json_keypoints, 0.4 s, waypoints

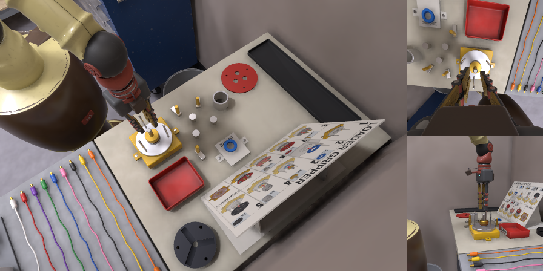R 522 12 151, 1 0 -100, -31 -95 0, 26. Base. Camera 851 -189 784, -23 35 -91, 89 45 -5
{"arm": {"points": [521.1, 12.5, 270.7, 529.4, 34.3, 150.7, 514.8, -9.8, 150.7]}, "base": [0.0, 0.0, 0.000]}

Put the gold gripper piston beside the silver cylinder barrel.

{"arm": {"points": [520.8, 10.9, 229.2, 529.1, 32.7, 109.2, 514.6, -11.4, 109.1]}}
